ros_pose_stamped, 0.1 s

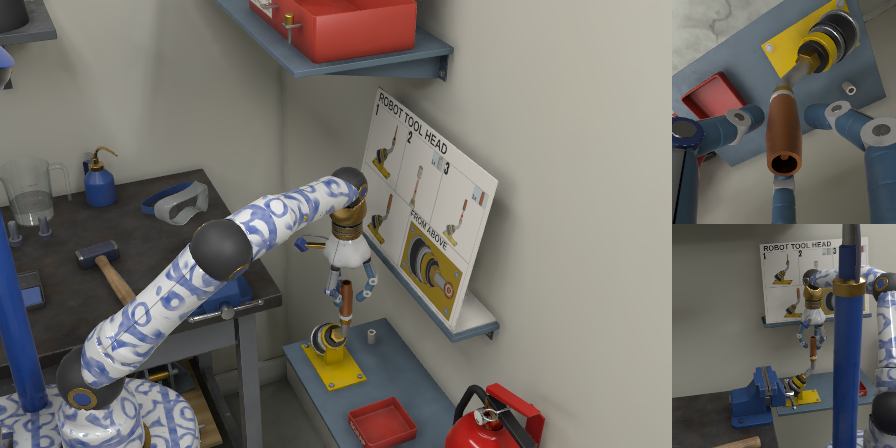R 562 130 238, 1 1 -100, 81 59 2, 36, tips 0 -26 146, 23 13 146, -23 13 147. Camera 128 -1065 1212, 27 80 -54, 95 -32 1
pose: {position: {x: 0.5624, y: 0.1302, z: 0.2382}, orientation: {x: 0.455, y: 0.891, z: 0.007, w: 0.003}}
gripper: {position: 0.0363}
thumb: {thumb_x: 0.0000, thumb_y: -0.0256, thumb_z: 0.1465}
index: {index_x: 0.0229, index_y: 0.0127, index_z: 0.1464}
middle: {middle_x: -0.0231, middle_y: 0.0132, middle_z: 0.1470}

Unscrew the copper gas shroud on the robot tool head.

pose: {position: {x: 0.5626, y: 0.1303, z: 0.2380}, orientation: {x: 0.657, y: 0.754, z: 0.010, w: 0.000}}
gripper: {position: 0.0362}
thumb: {thumb_x: 0.0000, thumb_y: -0.0252, thumb_z: 0.1470}
index: {index_x: 0.0228, index_y: 0.0126, index_z: 0.1464}
middle: {middle_x: -0.0228, middle_y: 0.0132, middle_z: 0.1474}
